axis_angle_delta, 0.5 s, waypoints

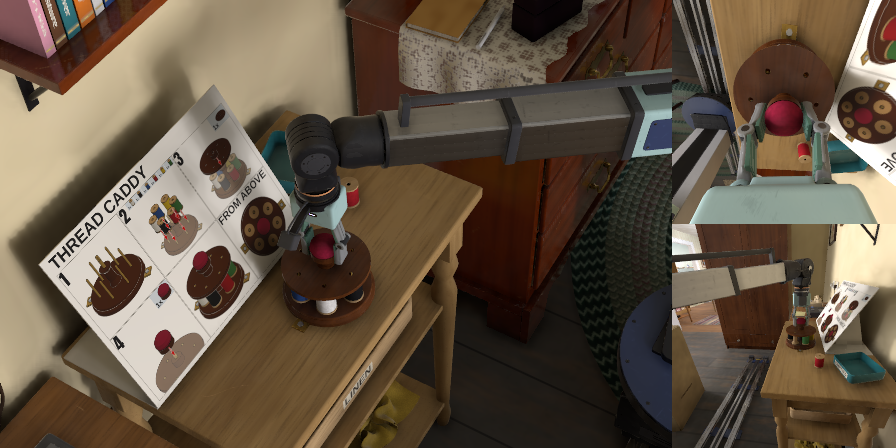R 563 -574 865, 0 0 -100, 13 -99 0, 43. Camera 1448 109 2207, -53 -39 -75, -53 85 -7

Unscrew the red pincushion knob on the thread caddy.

position: 0.1 0.0 -0.1; rotation: 0.00 0.00 1.00 64.8; gripper: 3.3
